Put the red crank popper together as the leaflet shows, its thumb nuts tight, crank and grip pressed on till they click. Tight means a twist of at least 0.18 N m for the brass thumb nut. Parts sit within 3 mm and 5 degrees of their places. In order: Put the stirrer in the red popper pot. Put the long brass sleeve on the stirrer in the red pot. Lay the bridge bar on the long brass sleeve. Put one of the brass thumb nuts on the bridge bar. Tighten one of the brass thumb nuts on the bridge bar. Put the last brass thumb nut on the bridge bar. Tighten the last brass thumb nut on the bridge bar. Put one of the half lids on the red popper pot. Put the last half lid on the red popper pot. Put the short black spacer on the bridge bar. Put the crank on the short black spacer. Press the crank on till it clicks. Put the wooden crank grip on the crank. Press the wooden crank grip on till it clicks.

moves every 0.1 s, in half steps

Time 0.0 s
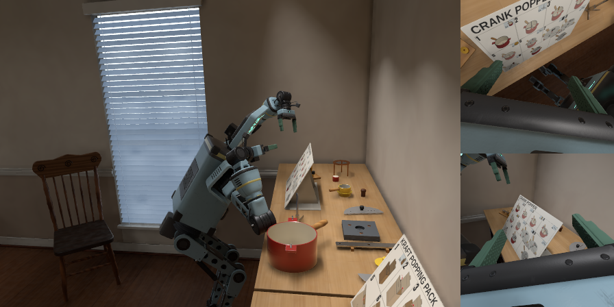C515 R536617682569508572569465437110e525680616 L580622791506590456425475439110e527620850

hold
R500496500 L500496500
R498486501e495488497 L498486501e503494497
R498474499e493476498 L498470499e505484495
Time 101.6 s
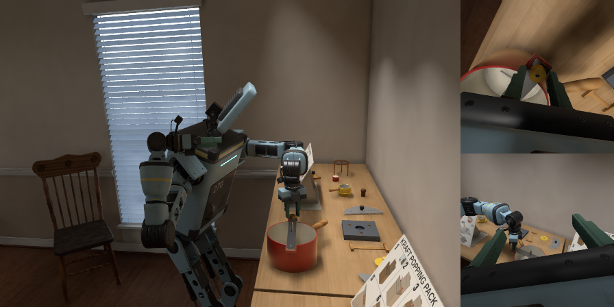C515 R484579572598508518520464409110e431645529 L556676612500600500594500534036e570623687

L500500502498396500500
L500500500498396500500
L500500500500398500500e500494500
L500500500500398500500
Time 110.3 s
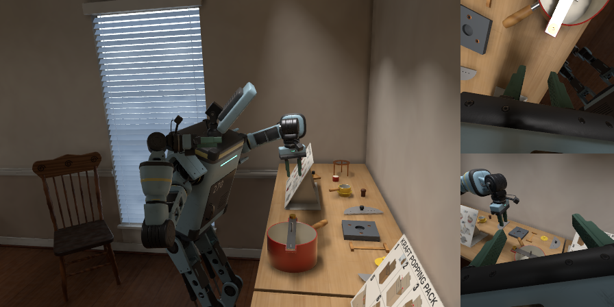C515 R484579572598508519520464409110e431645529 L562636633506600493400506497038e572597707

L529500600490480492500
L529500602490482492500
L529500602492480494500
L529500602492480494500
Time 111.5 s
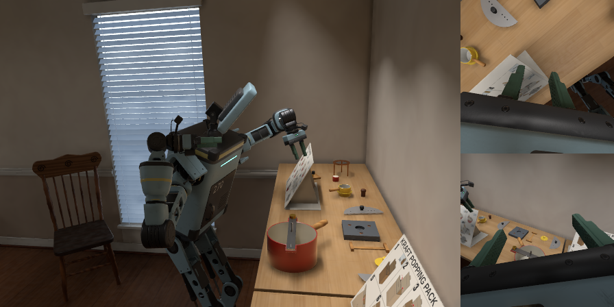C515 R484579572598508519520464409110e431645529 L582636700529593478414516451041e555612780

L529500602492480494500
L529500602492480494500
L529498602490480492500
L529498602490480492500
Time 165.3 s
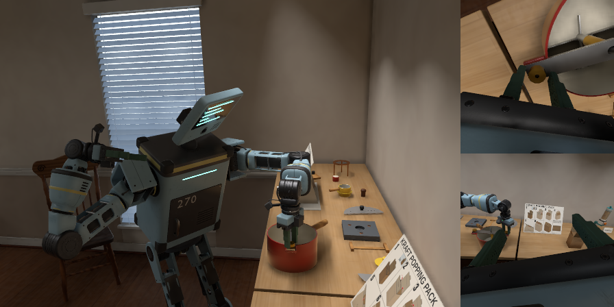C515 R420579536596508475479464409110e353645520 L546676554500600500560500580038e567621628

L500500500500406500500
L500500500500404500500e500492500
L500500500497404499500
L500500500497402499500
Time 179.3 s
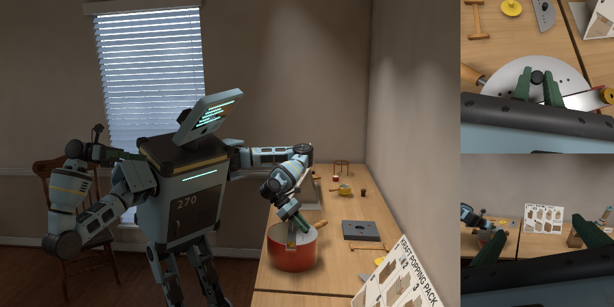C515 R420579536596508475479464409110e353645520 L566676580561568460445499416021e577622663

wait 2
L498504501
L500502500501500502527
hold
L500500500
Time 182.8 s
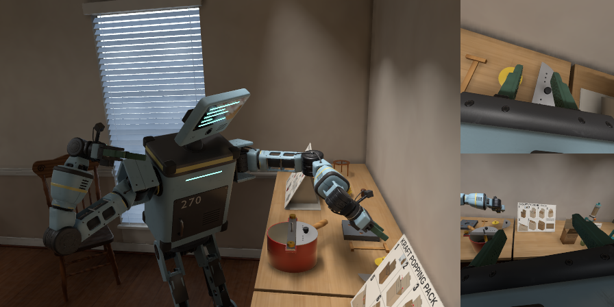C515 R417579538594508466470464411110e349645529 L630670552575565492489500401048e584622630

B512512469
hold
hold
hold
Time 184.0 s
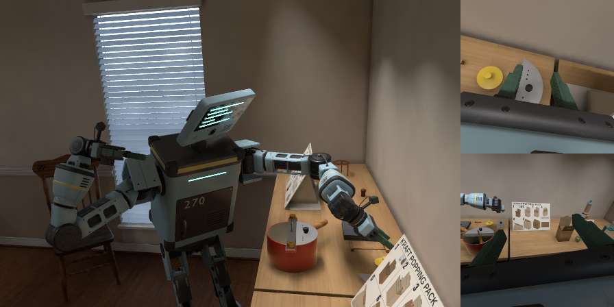C515 R416579539591508459464464414110e348645534 L630670538575565487482500402048e588622622

L499560498
L500578497
L500580497
L499574498
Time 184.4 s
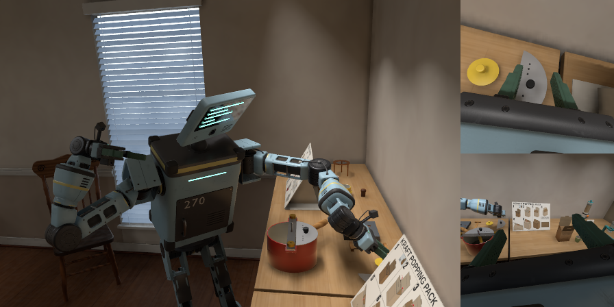C515 R416579539591508459464464414110e348645534 L629686538575565487482500402048e586630619

L500556500
L500530500
hold
hold
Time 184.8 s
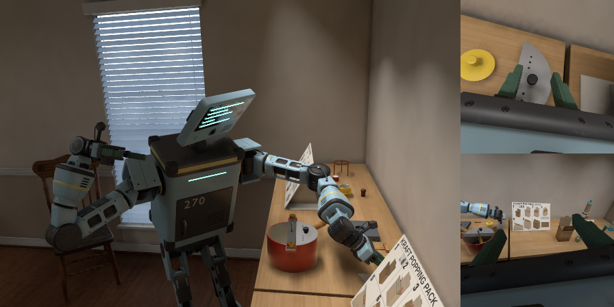C515 R416579539591508459464464414110e348645534 L629694538575565487482500402048e585634618

hold
L510518500500502503500
L518536502500504503500
L516542501500504500500
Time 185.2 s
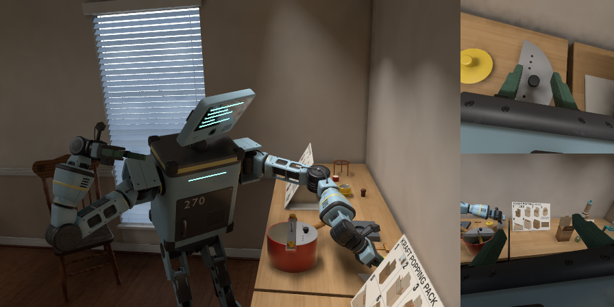C515 R416579539591508459464464414110e348645534 L632699538574566485480500402048e585636618

L507536500
L502532499
L500528500
L500516500
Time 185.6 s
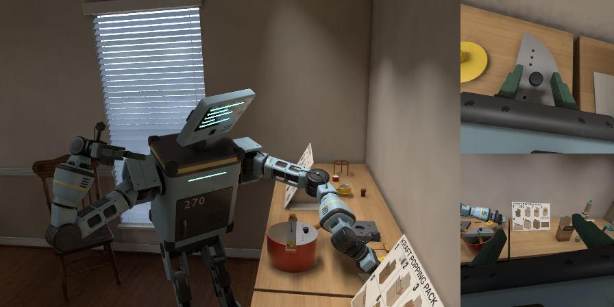C515 R416579539591508459464464414110e348645534 L632705538574566485480500402048e584640617

L500506500
hold
hold
L500500500500500500460
L500500500500500500460
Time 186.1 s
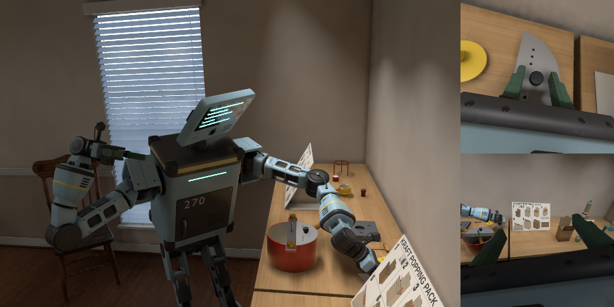C515 R416579539591508459464464414110e348645534 L632706538574566485480500402032e584640617

L500500500500500500460
hold
hold
hold
L500490500e503488500
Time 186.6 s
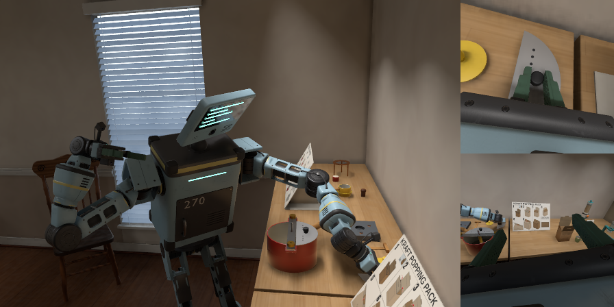C515 R416579539591508459464464414110e348645534 L632705538574566485480500402021e584640617

L500474500e506478505
L500460500
L500460500
L501470502
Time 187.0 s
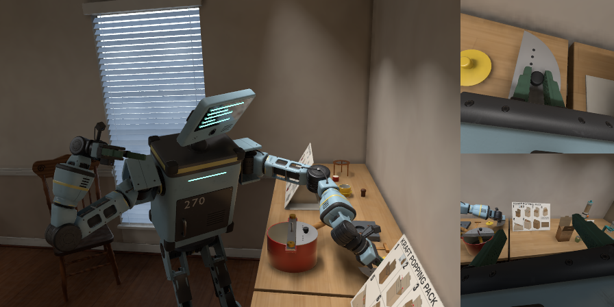C515 R416579539591508459464464414110e348645534 L632698538574566485480500402021e585635618

hold
hold
hold
hold
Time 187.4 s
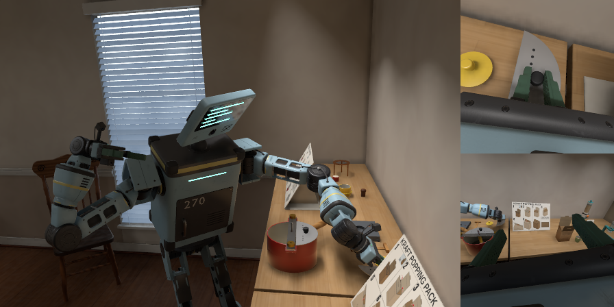C515 R416579539591508459464464414110e348645534 L632697538574566485480500402021e585635619

L498468501
L498434501
L497410500
L494404499501502502500
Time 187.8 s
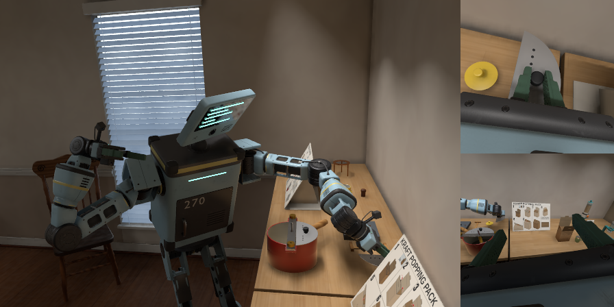C515 R416579539591508459464464414110e348645534 L632682538574566485480500402021e587629621

L484400494500508500500
L471406491500512500500e507452517
L450420482500520500500e505456514
L430436474500528500500e503468515
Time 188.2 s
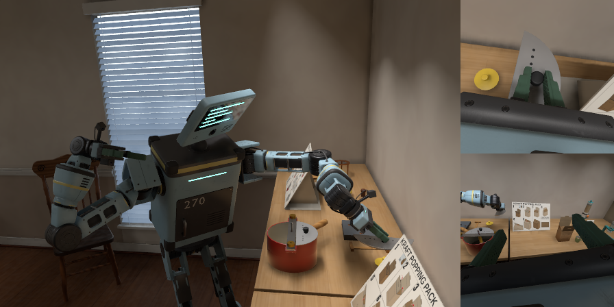C515 R416579539591508459464464414110e348645534 L623663535571566475467500406021e589619624

L417462471500534500500e504482512
L416482469500536500500e502488506
L415498470500536500500
L415496467500536500500
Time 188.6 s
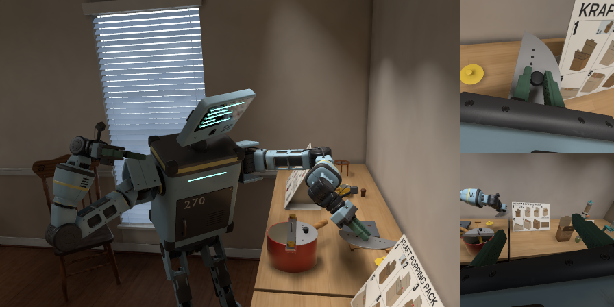C515 R416579539591508459464464414110e348645534 L604659528562566457443500418021e589617626

L413502468501536502500
L412500470500534500500
L412500470500534500500e496496491
L412502470500536500500e495492489
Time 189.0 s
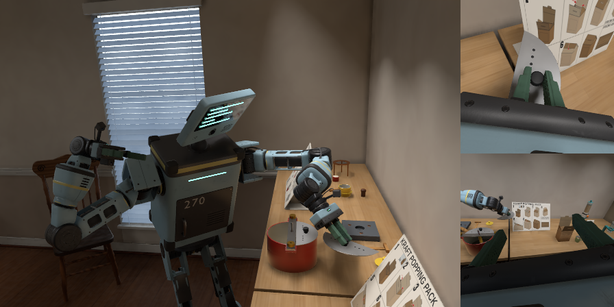C515 R416579539591508459464464414110e348645534 L585659522548566442424500436021e589617625

L412500470500536500500
L411500472500536500500
L410500471500536500500
L411500472500536500500e489498478
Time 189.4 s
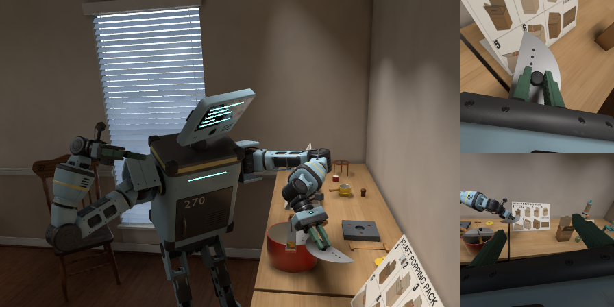C515 R416579539591508459464464414110e348645534 L565659516531566431409500459021e587617621

L410502474500536500500e488496477
L410500474500536500500e487498475
L410502474501536502500e485500472
L411498472500536503500e483498470
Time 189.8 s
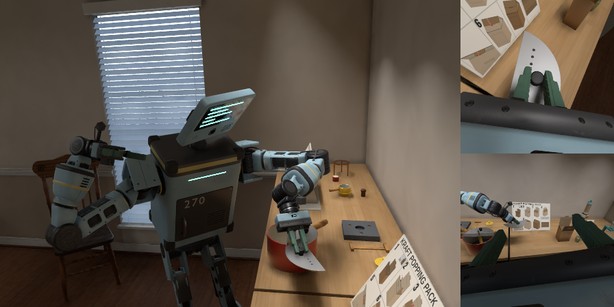C515 R416579539591508459464464414110e348645534 L545659510511566426401499485021e584616615

L410500474498536501500e482498468
L409500476500536500500e478500466
L411498475500534500500e474498464
L411500475500534500500e473498463
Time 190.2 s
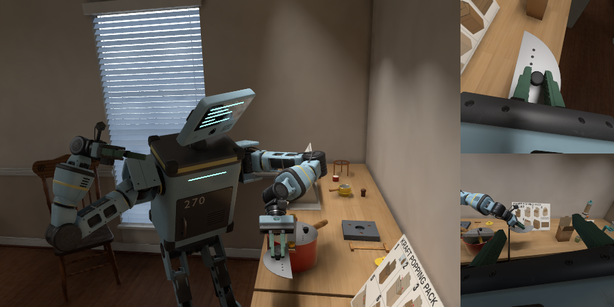C515 R416579539591508459464464414110e348644534 L525659505490566425401499512021e579615607

L410504478500536500500e470498462
L410498478500536500500
L410496478500536500500
L413504478500534500500
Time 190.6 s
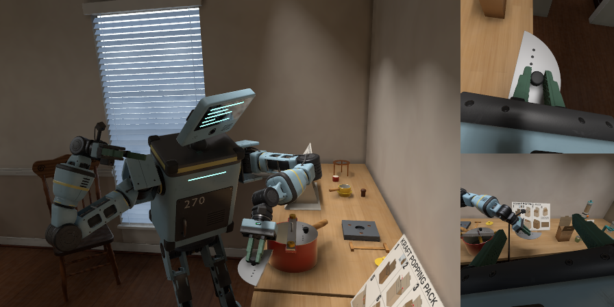C515 R416579539591508459464464414110e348645534 L508659500473566430406499535021e571615599

L424498480498530501500
L441498486498524501500e471500474
L468498493500514500500
hold
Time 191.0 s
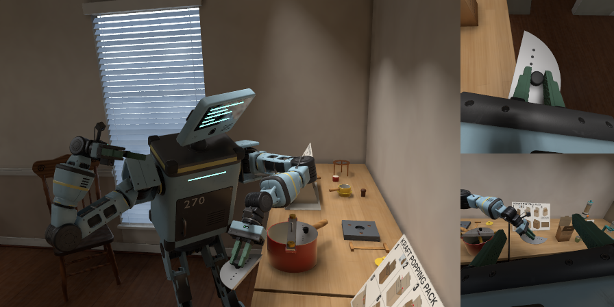C515 R416579539591508459464464414110e348645534 L495659497461566436414499552021e565616593

L500498500
hold
L500500500
B496503504
B488509511
